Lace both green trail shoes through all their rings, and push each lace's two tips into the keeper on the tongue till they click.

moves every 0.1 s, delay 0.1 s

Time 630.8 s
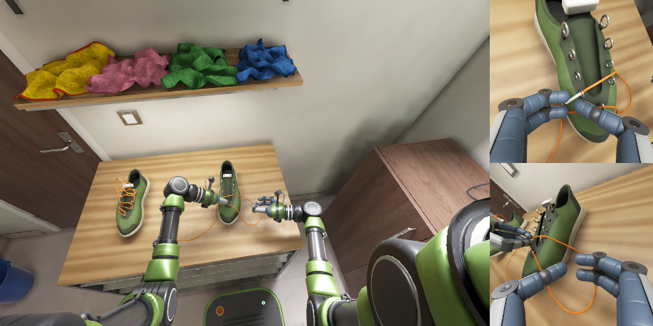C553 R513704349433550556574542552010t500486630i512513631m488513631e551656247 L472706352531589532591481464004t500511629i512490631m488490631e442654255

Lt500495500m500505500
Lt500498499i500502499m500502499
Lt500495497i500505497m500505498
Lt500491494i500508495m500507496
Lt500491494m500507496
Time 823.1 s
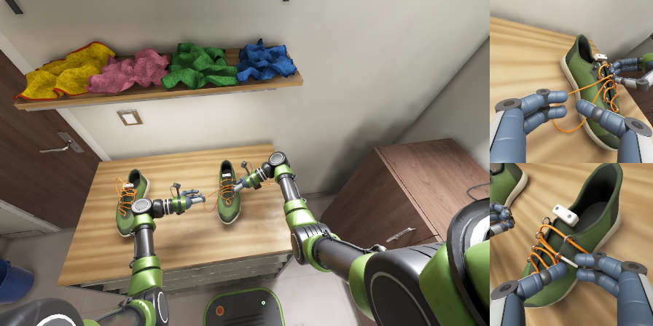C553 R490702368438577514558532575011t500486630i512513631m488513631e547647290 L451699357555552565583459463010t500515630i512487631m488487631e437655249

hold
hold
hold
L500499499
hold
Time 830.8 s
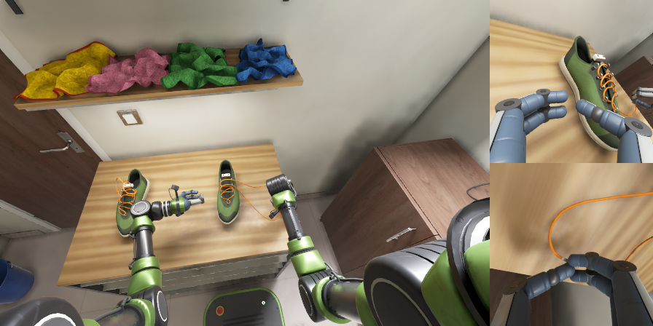C553 R539717350497596527427479565000t500496628i512504631m488504630e550656260 L450700357556550566583459462010t500515630i512487631m488487631e437655250

R456508539481458490500
R456509539484464493500
R461509534488472496500
R472510525492482499500
R482510517495491500500
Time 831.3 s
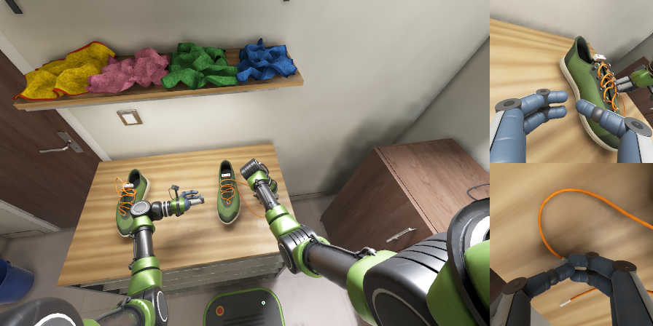C553 R523722364500600503403500523000t500496628i512504631m488504630e538648286 L450700356556550566583458462010t500515630i512487631m488487631e437655249

R490508509
hold
hold
hold
hold
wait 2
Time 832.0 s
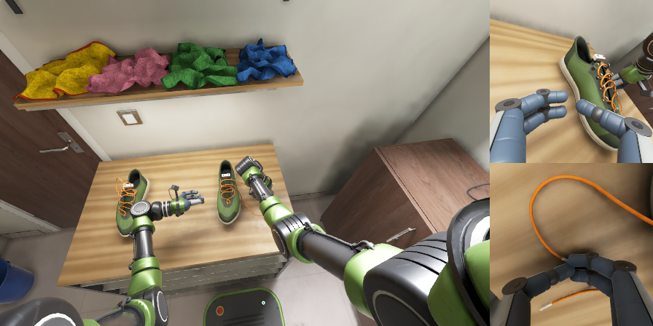C553 R519724367500600500402500518000t500496628i512504631m488504630e534643294 L450700356556550566583458462010t500515630i512487631m488487631e437655249

Rm500499499
Rt500499500i500501499m500502499
Rt500493501i500506500m500507500
Rt500489502i500510500m500510501
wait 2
Rt500497500
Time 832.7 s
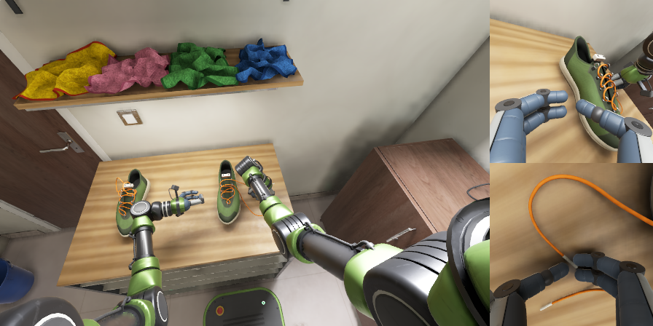C553 R519724367500600500402500518008t500487629i512512630m488512631e534643294 L450700356556550566583458462010t500515630i512487631m488487631e437655249

hold
Rt500498500
hold
R501498499
R501493499501500500500
R501487499502501500500
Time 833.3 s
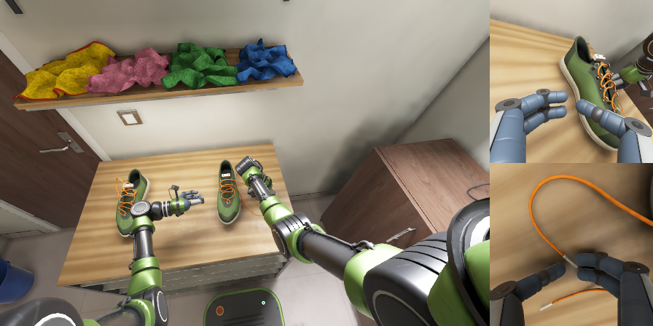C553 R519724367500600500402500518014t500484629i512514631m488514631e534643294 L450700356556550566583458462010t500515630i512487631m488487631e437655249

R501485498504508500500t500501500
R502486496506516501500
R503489494509526503500
R504491493512534506500
R505493492515542511500
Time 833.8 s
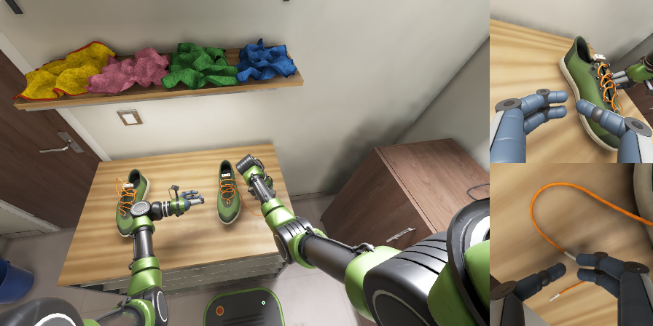C553 R519719367499600506405498532013t500484629i512514631m488514631e536645291 L450700356556550566583458462010t500515630i512487631m488487631e437655249

R506495491517547515500
R506496491515551518500
R506496490511553520500
R506495491506555521500
R506495491500556520500
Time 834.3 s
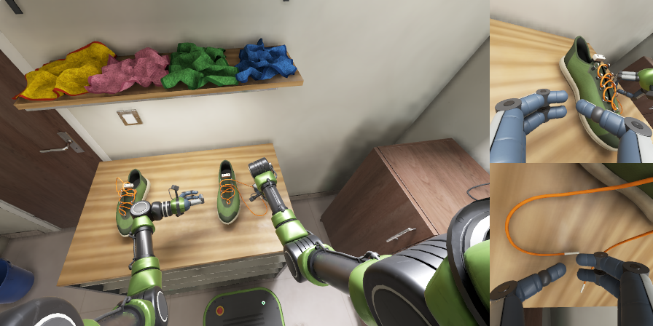C553 R521717365492595530446471579013t500484629i512515631m488514631e543651280 L450700356556550566583458462010t500515630i512487631m488487631e437655249

R506495492494557519500
R505495493488556518500
R505496493483555516500
R505495494478554513500
R505495494473554510500
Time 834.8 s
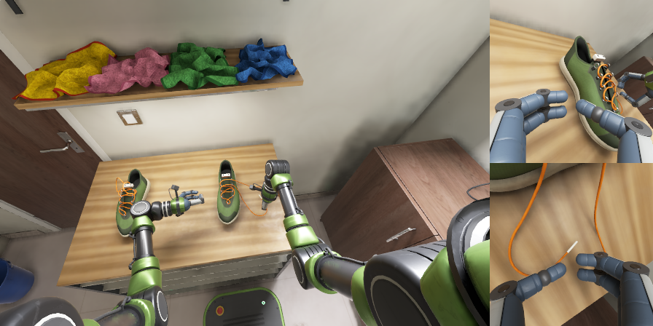C553 R523716362492595529526474593013t500484629i512515631m488514631e547652277 L450700356556550566583458462010t500515630i512487631m488487631e437655250

R505495495471553507500
R505495494474554504500
R505495493480556500500
R505495491488558497500
R504495490494558496500
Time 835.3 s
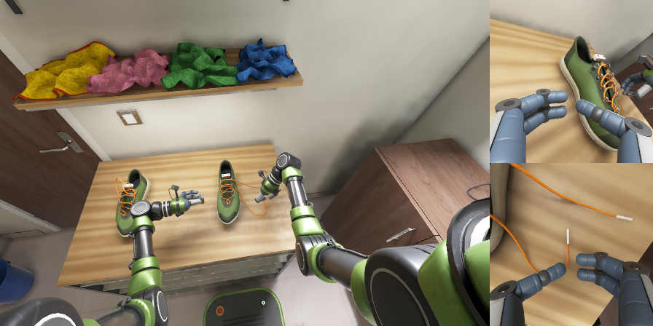C553 R525714359494600500586505551013t500484629i512515631m488514631e550650282 L450700356556550566583458462010t500515630i512487631m488487631e437655249

R503495491499555496500
R503495492501550496500
R503496494502541497500
R502497495502531498500
R501498497502519499500
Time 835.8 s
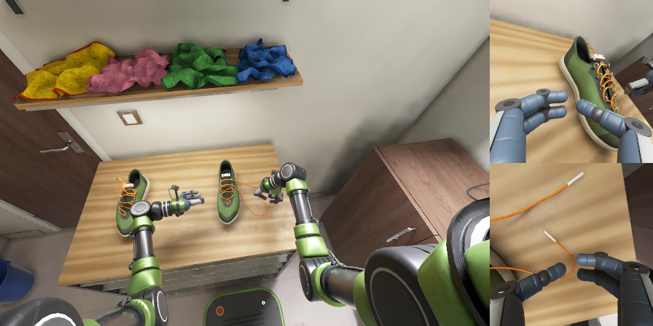C553 R527713357499600498598501480013t500484629i512515631m488514631e551654268 L450700357556550566583459462010t500515630i512487631m488487631e437655250

hold
hold
hold
hold
R497506501500507500500t500502500i500497500m500498500
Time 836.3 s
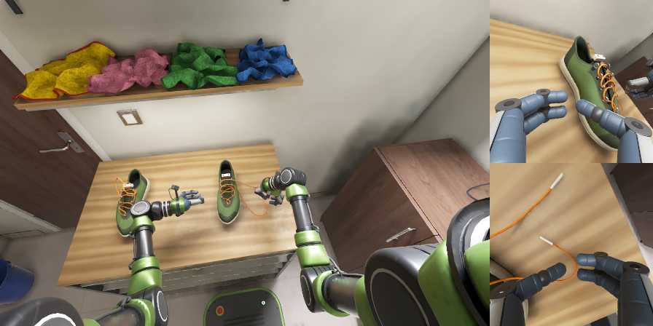C553 R527712356500600500593500464013t500484629i512515631m488514631e551655264 L450700357556550566583459462010t500515630i512487631m488487631e437655250

R493513503500514500500t500503499i500498499m500498499
R489520505500521500500t500502500i500498500m500498500
R487523507500524500500t500503499i500498499m500497499
R488522506501521500500t500499500i500500501m500500501
R492520504501515500500t500500501m500500501
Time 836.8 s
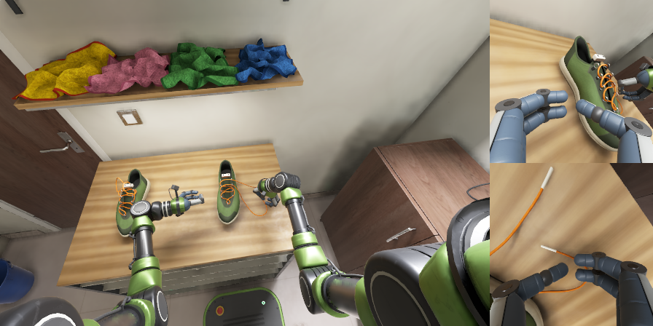C553 R523719358500600499583500444007t500488629i512512630m488512630e550655263 L450700357556550566583459462010t500515630i512487631m488487631e437655250

R495518501501509500500m500501500
R498515500
R500510499i500499500
R500505499500500500500
Rt500499501
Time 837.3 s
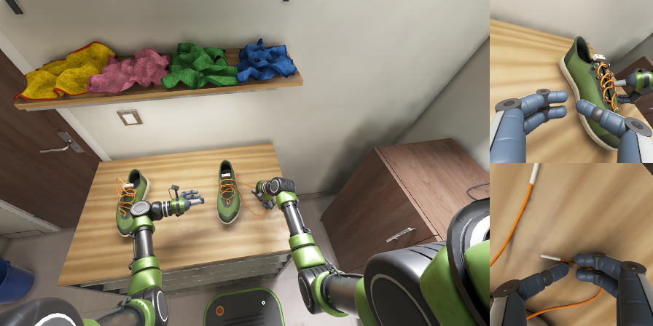C553 R522724359500600500576500435007t500488629i512512631m488512630e550655264 L450700357556550566583459462010t500515630i512487631m488487631e437655250

hold
Rt500498501
Rt500498502
Rt500503501i500495500m500495500
hold
Rt500503501i500495500m500495500
Rt500503501i500495500m500495500
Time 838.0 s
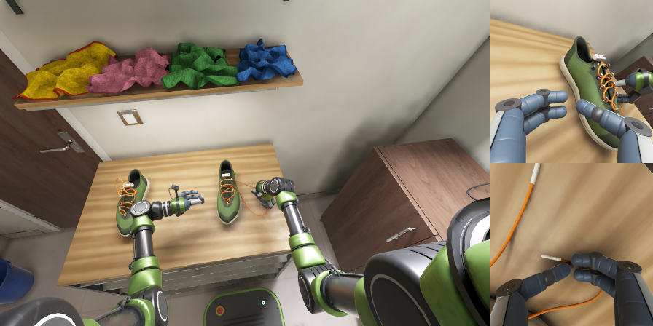C553 R521725360500600500576500435000t500491628i512508630m488509630e550655264 L450700357556550566583458462010t500515630i512487631m488487631e437655250

Rt500503501i500497500
Rt500500501m500499499
Rt500505498i500496498m500496498
Rt500509494i500492495m500493495
Rt500509494i500492495m500492496
Rt500508495m500493496
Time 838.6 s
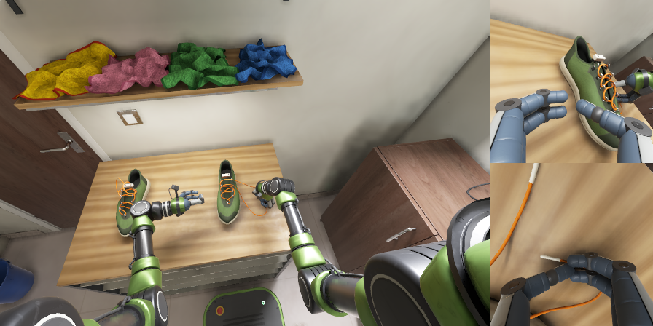C553 R522725359500600500576500435000t500496627i512503629m488504629e550655264 L450700357556550566583458462010t500515630i512487631m488487631e437655250

Ri500493497
hold
hold
Rm500494497
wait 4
R500496499
R500491499
R500481500501497501500i500493496
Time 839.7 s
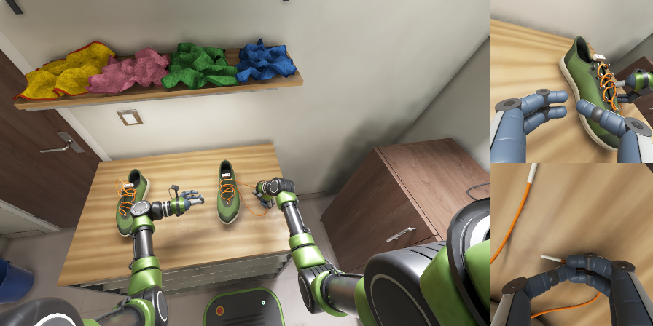C553 R522725359500600500576500435000t500497626i512502629m488502629e550655264 L450700357556550566583459462010t500515630i512487631m488487631e437655250

R500471501502493502500m500494497
R499456502504487503500
R498443503506481504500
R496432504508476504500t500508495
R494428505510472504500
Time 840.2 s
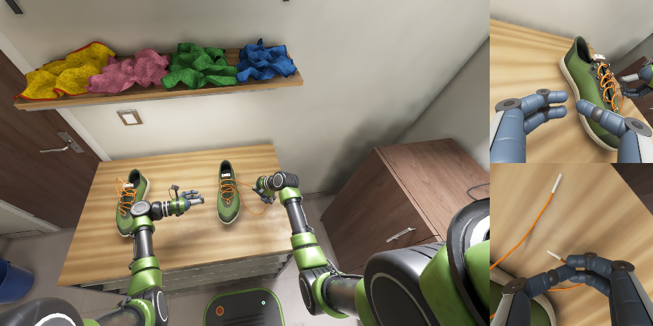C553 R521712360497600503583504445000t500497626i512502629m488502629e550655263 L450700356556550566583459462010t500515630i512487631m488487631e437655250

R486432507513467504500i500492496
R477442508515462504500m500493496
R466458510518459503500
R457474510519458502500
R451487511521459501500
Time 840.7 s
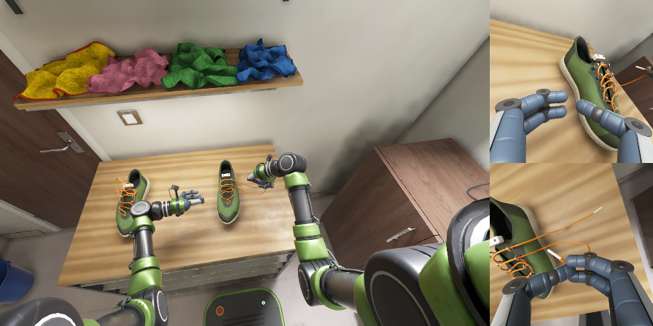C553 R514687364487597518598515490000t500497627i512502629m488502629e550654268 L450700357556550566583459462010t500515630i512487631m488487631e437655250

R448495511521461500500
R449501510518468499500
R451505508513477499500
R457508506
R465508504
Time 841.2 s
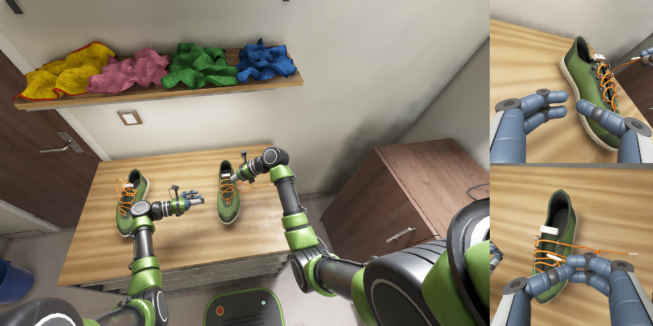C553 R494684369475591533590510542000t500497627i512502629m488502629e546652275 L450700356556550566583459462010t500515630i512487631m488487631e437655249

R478506502501498500500
R489503500
hold
hold
hold
